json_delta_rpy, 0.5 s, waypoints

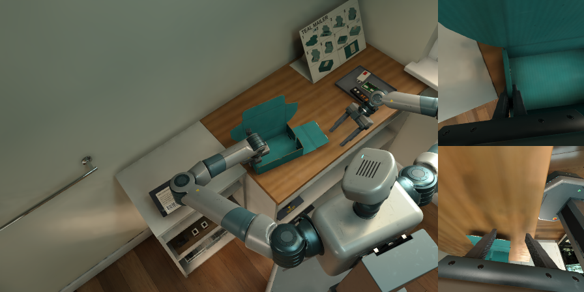R 512 -306 30, 0 65 -76, -100 1 0, 80. L 567 117 17, 22 -5 -97, 1 -100 6, 9. Base. Camera -188 477 1455, 53 -15 -84, -39 -92 -9

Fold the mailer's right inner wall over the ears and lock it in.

{"right": {"position": {"x": 0.7, "y": 43.4, "z": -9.6}, "rotation": {"roll": 0.0, "pitch": -0.2, "yaw": 0.1}, "grip": 0.97}, "left": {"position": {"x": 0.7, "y": -1.0, "z": -3.0}, "rotation": {"roll": -2.7, "pitch": 0.1, "yaw": -0.1}, "grip": 0.05}, "base": {"forward": -0.1, "left": 0.1, "turn_left": 0.0}}
